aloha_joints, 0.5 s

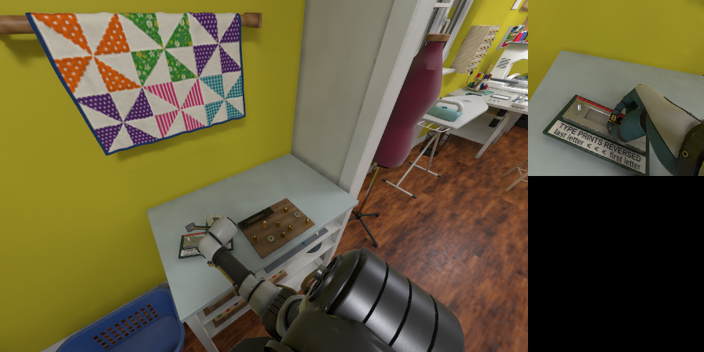R joints 12 7 79 -8 -46 50, 555 -302 56, 29 23 -93, 77 -63 9, 6, tips 15 31 124, 16 59 125, 6 45 63, -10 43 56, -22 41 51. Torso joints 456. Base. Head -50 39. Camera 47 -69 771, 51 -59 -63, -76 -65 0
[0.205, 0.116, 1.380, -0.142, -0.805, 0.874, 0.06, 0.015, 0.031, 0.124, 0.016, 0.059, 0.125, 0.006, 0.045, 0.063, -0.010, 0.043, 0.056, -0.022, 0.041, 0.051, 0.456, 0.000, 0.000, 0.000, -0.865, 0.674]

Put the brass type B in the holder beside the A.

[0.233, 0.135, 1.372, -0.062, -0.885, 0.846, 0.00, 0.016, 0.042, 0.121, 0.017, 0.049, 0.122, 0.006, 0.045, 0.063, -0.010, 0.042, 0.056, -0.021, 0.041, 0.051, 0.456, 0.000, 0.000, 0.000, -0.864, 0.674]
